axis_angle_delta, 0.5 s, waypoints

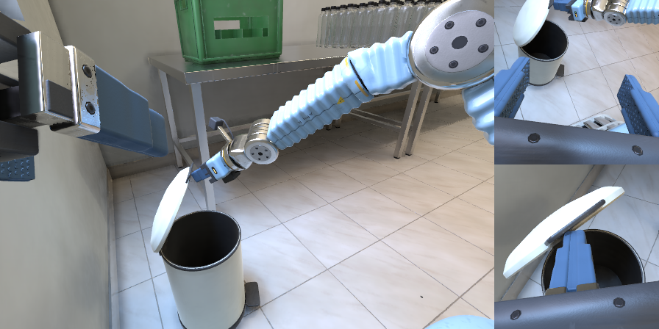R 681 111 569, 67 49 -56, 59 -81 0, 0. L 314 273 829, 68 -47 -56, -47 -87 16, 94. Camera 124 239 894, 79 -39 -47, -46 -89 -4

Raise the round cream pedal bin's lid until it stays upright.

right position: 3.8 9.4 3.6; rotation: 0.70 -0.67 -0.25 0.4
left position: 0.0 -0.1 0.0
